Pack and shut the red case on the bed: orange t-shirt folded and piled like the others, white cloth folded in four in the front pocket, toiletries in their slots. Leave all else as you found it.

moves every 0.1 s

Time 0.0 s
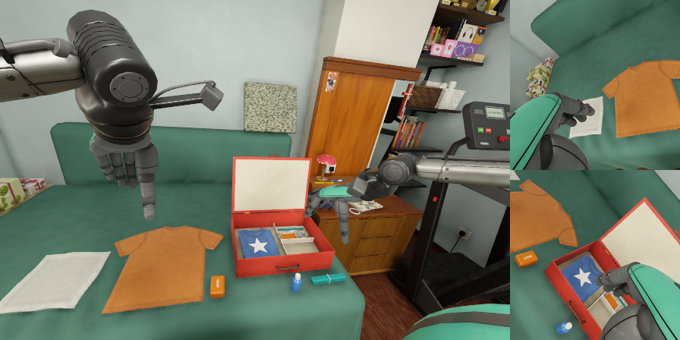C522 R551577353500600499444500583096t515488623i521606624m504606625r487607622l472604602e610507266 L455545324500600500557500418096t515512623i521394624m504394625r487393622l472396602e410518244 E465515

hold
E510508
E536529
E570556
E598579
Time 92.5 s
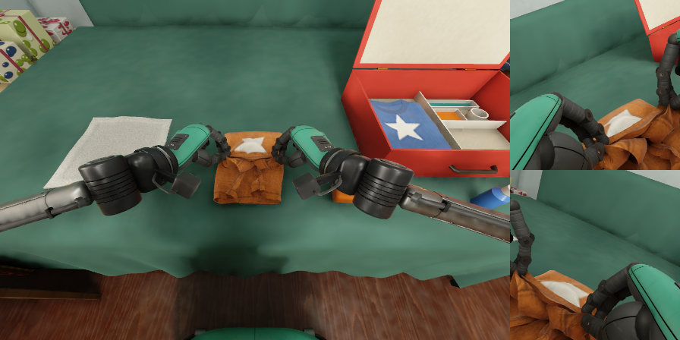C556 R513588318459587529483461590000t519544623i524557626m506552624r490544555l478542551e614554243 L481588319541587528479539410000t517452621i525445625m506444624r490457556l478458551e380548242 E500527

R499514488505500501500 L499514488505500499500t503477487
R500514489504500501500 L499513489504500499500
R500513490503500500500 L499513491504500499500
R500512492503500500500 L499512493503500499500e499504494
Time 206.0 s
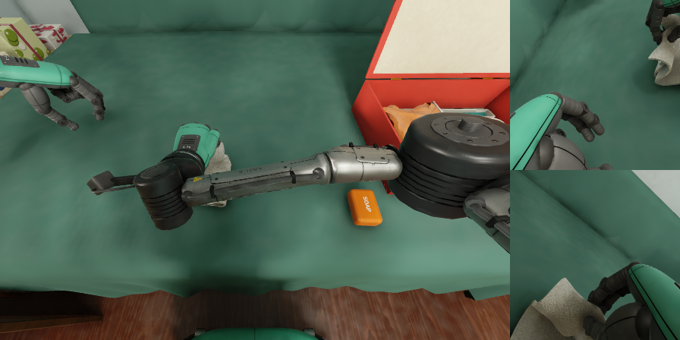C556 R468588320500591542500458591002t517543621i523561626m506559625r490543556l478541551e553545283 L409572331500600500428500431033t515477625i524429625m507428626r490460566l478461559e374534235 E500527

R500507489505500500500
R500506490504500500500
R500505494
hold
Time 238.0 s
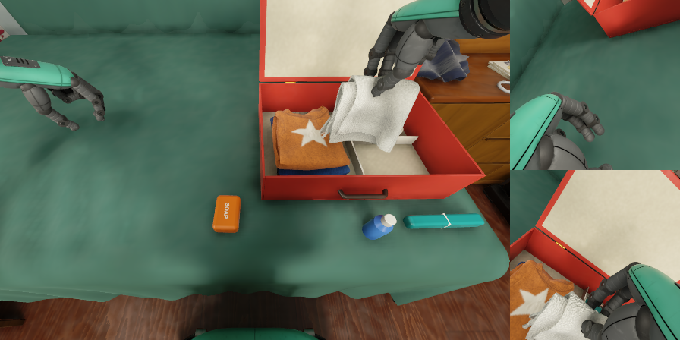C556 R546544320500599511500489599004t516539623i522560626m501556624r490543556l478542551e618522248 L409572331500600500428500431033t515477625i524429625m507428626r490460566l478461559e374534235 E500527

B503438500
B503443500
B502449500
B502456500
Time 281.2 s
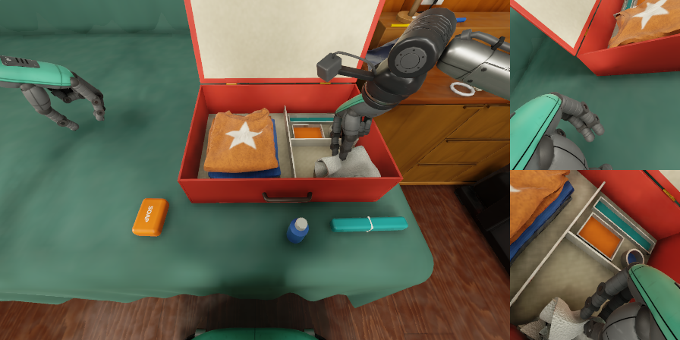C556 R545583317500590457500543590000t513539624i524551625m500556625r490543556l478542551e610534259 L409572331500600500428500431033t515477625i524429625m507428626r490460566l478461559e374534235 E500527

R499504503
R499504503
R500504503
R500504503501500500500
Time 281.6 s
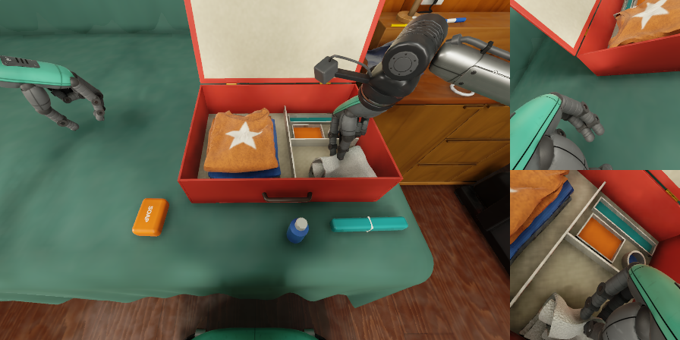C556 R545585319500590457500543590000t513539624i524551625m500556625r490543556l478542551e609535260 L409572331500600500428500431033t515477625i524429625m507428626r490460566l478461559e374534235 E500527

R500504503
R500504503501500500500
R500504503
R500504503501500500500
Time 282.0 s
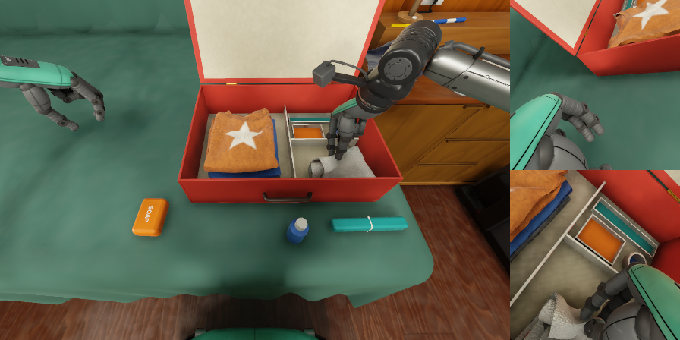C556 R545587320500591458500542591000t513539624i524551625m500556625r490543556l478542551e608536260 L409572331500600500428500431033t515477625i524429625m507428626r490460566l478461559e374534235 E500527

R500504503
R500504503501500500500
R500504503
R500504503501500500500
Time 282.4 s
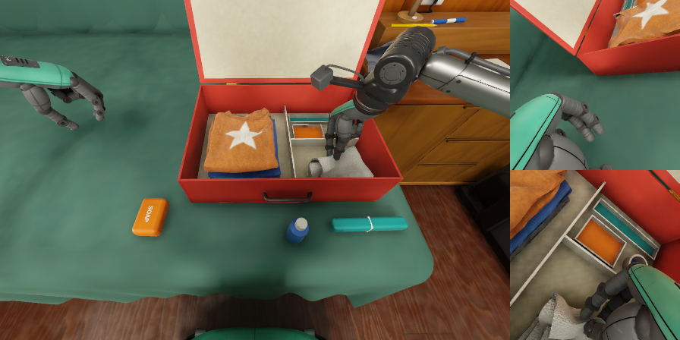C556 R545589322500591459500541591000t513539624i524551625m500556625r490543556l478542551e608537261 L409572331500600500428500431033t515477625i524429625m507428626r490460566l478461559e374534235 E500527

R500504503502500500500
R500505503
R500505503
R500504503501500500500e499498501
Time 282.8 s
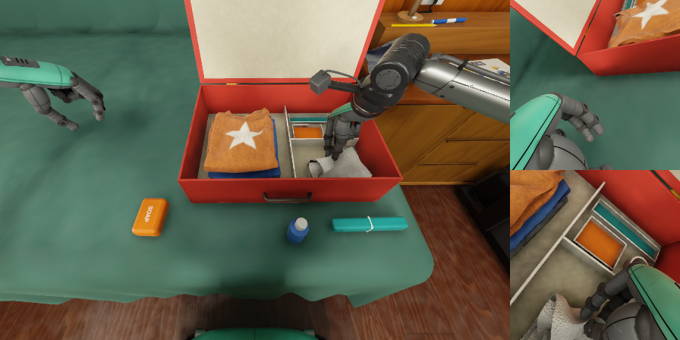C556 R545591323500592460500540592000t513539624i524551625m500556625r490543556l478542551e608537261 L409572331500600500428500431033t515477625i524429625m507428626r490460566l478461559e374534235 E500527

R500502502
R500500501
hold
R500500500
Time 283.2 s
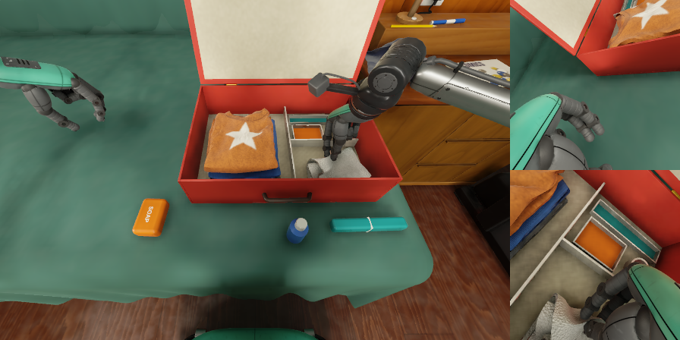C556 R545592324500592461500539592000t513539624i524551625m500556625r490543556l478542551e608537261 L409572331500600500428500431033t515477625i524429625m507428626r490460566l478461559e374534235 E500527

hold
hold
R500500501501501500500
R500502502503501500500
R500503503504500500500
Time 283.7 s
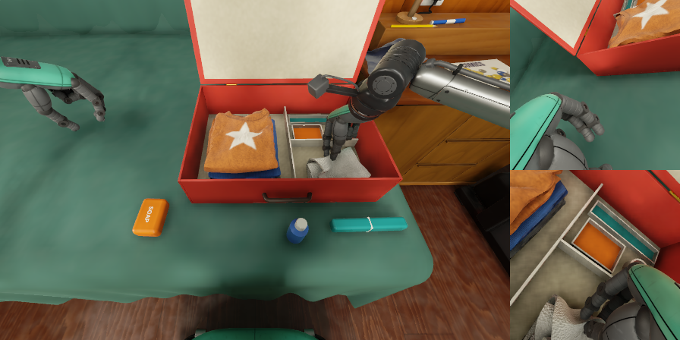C556 R545593325500593463501537593000t513539624i524551625m500556626r490543556l478542551e608537261 L409572331500600500428500431033t515477625i524429625m507428626r490460566l478461559e374534235 E500527

R500503504504500500500
R500503504504500500500
R500503504504500500500
R500503504504500500500
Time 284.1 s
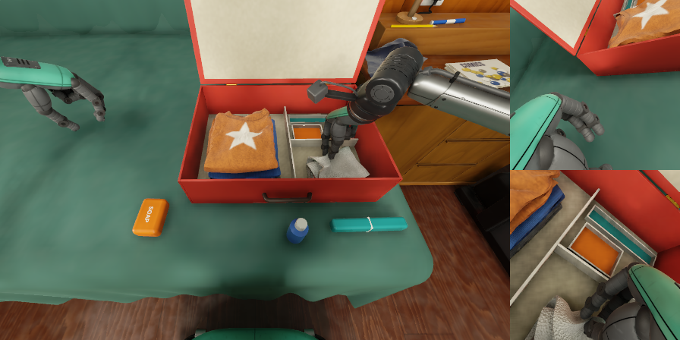C556 R545594327500595469500531595000t513540624i524551625m500556626r490543556l478542551e608538260 L409572331500600500428500431033t515477625i524429625m507428626r490460566l478461559e374534235 E500527

R500503504504500500500
R500503504505501500500
R500502504505501500500
R500502504505500500500
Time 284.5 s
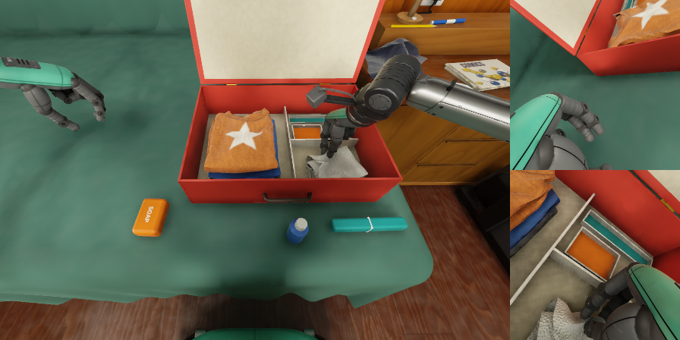C556 R545596329500597475501525597000t513540624i524551625m500556626r490543556l478542551e609539260 L409572331500600500428500431033t515477625i524429625m507428626r490460566l478461559e374534235 E500527

R499502504506500500500
R499503503506500500500
R500502503506500500500
R500502504507500500500
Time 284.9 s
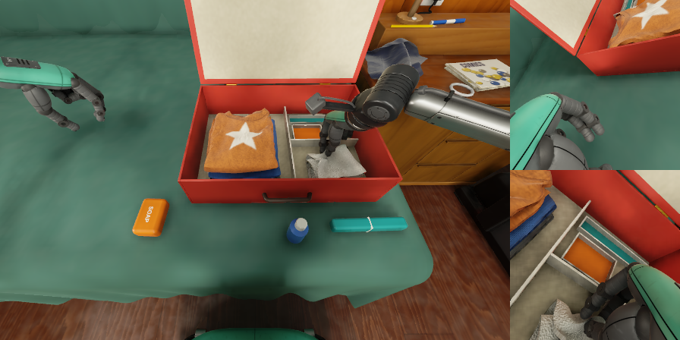C556 R545597331500599483501517599000t513540624i524551625m500557626r490543556l478542551e609540258 L409572331500600500428500431033t515477625i524429625m507428626r490460566l478461559e374534235 E500527

R500502504507500500500
R500502503506500500500
R500501502506500500500
hold
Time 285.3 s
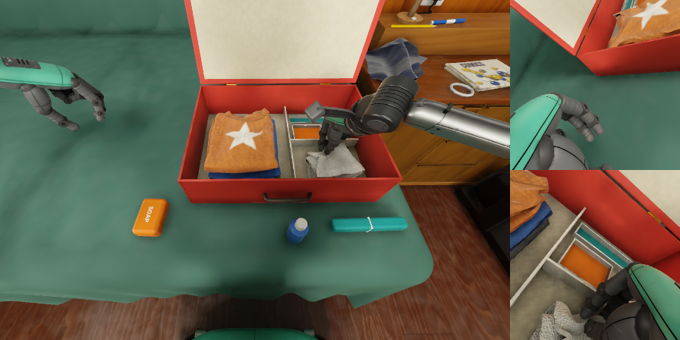C556 R545597333500600492501508600000t513540624i524551625m500557626r490543556l478542551e610540257 L409572331500600500428500431033t515477625i524429625m507428626r490460566l478461559e374534235 E500527

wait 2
Rt506529486i496487494m505484491r500500501l500500501
Rt504517494i498494497m505489494r500500503l501499504
R500499500t503498500i499506500m506500498r500498507l501498506
R500499499t502495501i500507501m504501499r500498508l501498506
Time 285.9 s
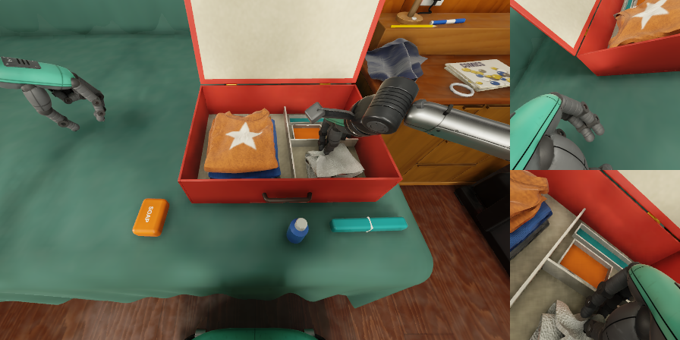C556 R545597333500600492501508600002t514540624i524554625m504559627r490542560l479541555e611540257 L409572331500600500428500431033t515477625i524429625m507428626r490460566l478461559e374534235 E500527

R500498499t501492501i499507500m503502498
R500498499t500493501i500506500r500499503l500499502
R500498499t500492500i500505500m502504499l500500502
R500498498t500495500m500503500l500500501
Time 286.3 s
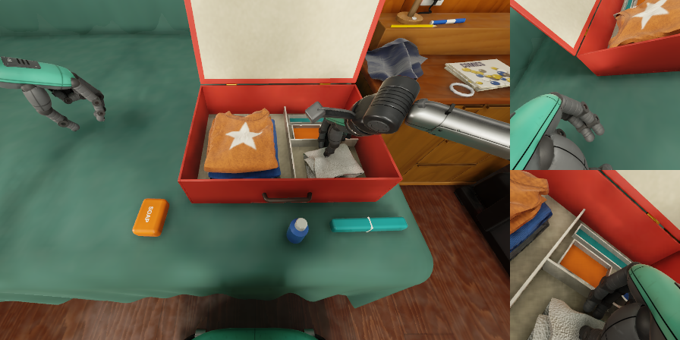C556 R545597332500600492501508600014t515532625i523562625m507561625r490540565l479539559e611540256 L409572331500600500428500431033t515477625i524429625m507428626r490460566l478461559e374534235 E500527

R500498498499500499500t500496500i500504500m500505501
Rt500496500i500505500m499505501
hold
R500499500
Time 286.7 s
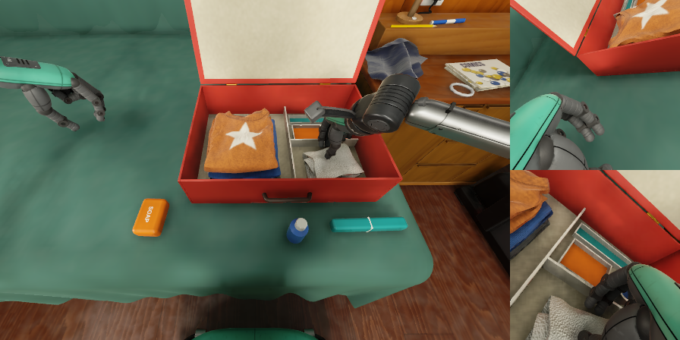C556 R545596332501600491501508600027t515526625i524568626m506568626r490540566l479539559e611540257 L409572331500600500428500431033t515477625i524429625m507428626r490460566l478461559e374534235 E500527

hold
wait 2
R499496500
R499492499501499501500
R500489499
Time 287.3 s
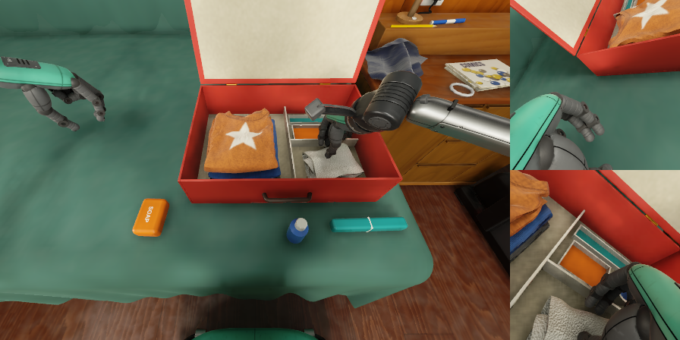C556 R544595332500600492501508600028t515525625i524568626m506568626r490540566l479539559e611540256 L409572331500600500428500431033t515477625i524429625m507428626r490460566l478461559e374534235 E500527

R500488500t500498500i500502500m500502500
R500486500t500493500i500507500m500507500
R500484500t500489500i500511500m500511500e501492502
R501482499e502491501
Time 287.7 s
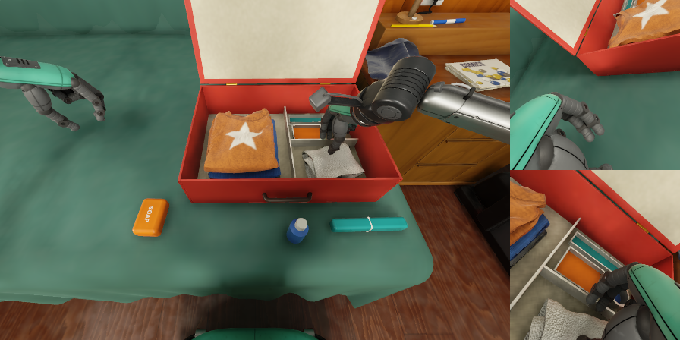C556 R544589332500600492500508600041t515519625i524575626m506575626r490540566l479539559e612537256 L409572331500600500428500431033t515477625i524429625m507428626r490460566l478461559e374534235 E500527

R500481497e502492500
R500479494i500501500
R501479490
R502478488499500500500
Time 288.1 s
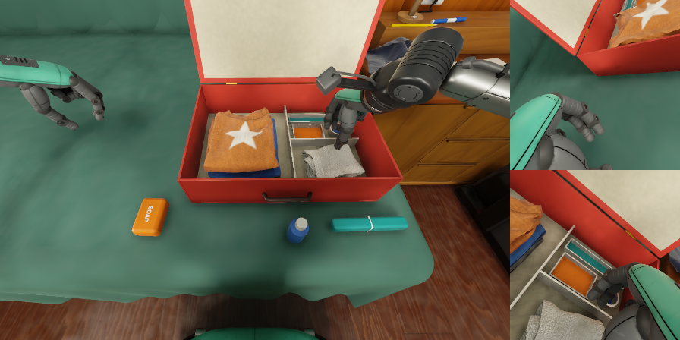C556 R545580329500600493500507600050t515514625i524579626m506579626r490540566l479539559e613534255 L409572331500600500428500431033t515477625i524429625m507428626r490460566l478461559e374534235 E500527

R502478485
R502478484499500500500
R503478483499500500500
R502480484
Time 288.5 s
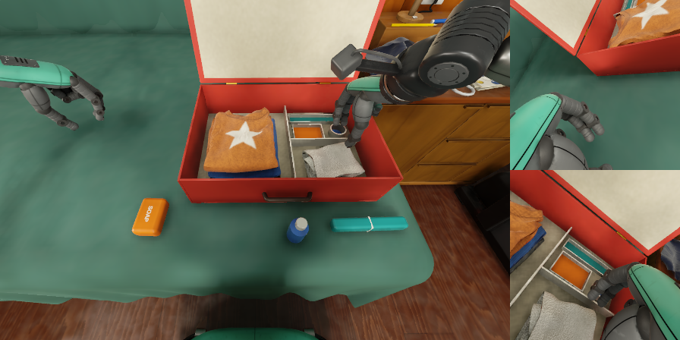C556 R546571323500600491500509600050t515514625i524579626m506579626r490540566l479539559e615531252 L409572331500600500428500431033t515477625i524429625m507428626r490460566l478461559e374534235 E500527

R502483485499500500500
R501490491
hold
R500500500
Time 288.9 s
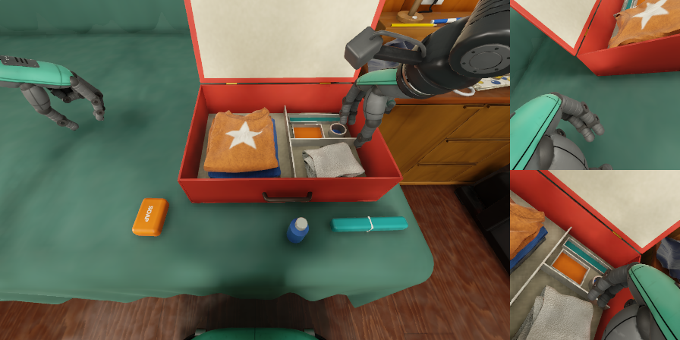C556 R546567319500600491500509600050t515514625i524579626m506579626r490540566l479539559e617530251 L409572331500600500428500431033t515477625i524429625m507428626r490460566l478461559e374534235 E500527

hold
R498499499t500498500i500502500m500502500
R490499497t500492500i500508500m500508500
R480499494t500487500i500513500m500513500
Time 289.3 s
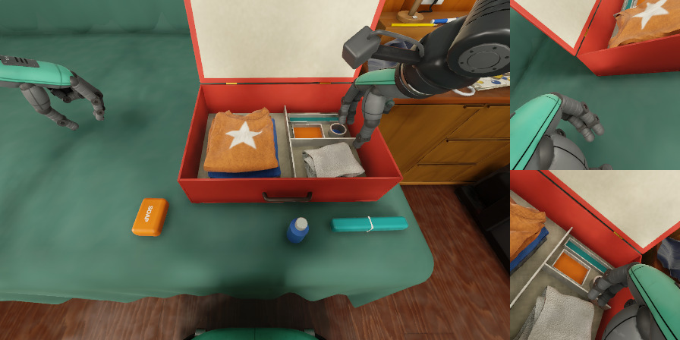C556 R544567318499600491500509600056t515511625i524582626m506582626r490540566l479539559e616530252 L409572331500600500428500431033t515477625i524429625m507428626r490460566l478461559e374534235 E500527

R473500492501500500500t500484500i500516500m500516500e488499517
R470500491t500483499i500516499m500517499e486499519
R468499490501500499500e483500521
R466499489i500506499e480501523
